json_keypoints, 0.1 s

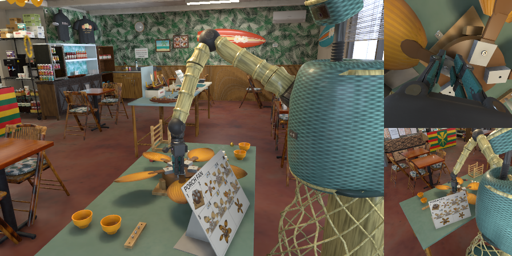R 636 -325 894, 0 0 -100, 16 -99 0, 22. Base. Camera 752 984 1491, -14 -95 -27, -99 15 -2
{"arm": {"points": [636.6, -325.6, 1014.1, 632.8, -304.7, 894.1, 639.6, -346.2, 894.0]}, "base": [0.0, 0.0, 0.000]}

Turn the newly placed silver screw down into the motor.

{"arm": {"points": [633.8, -318.9, 1013.7, 620.0, -301.8, 893.9, 645.6, -335.2, 893.6]}}
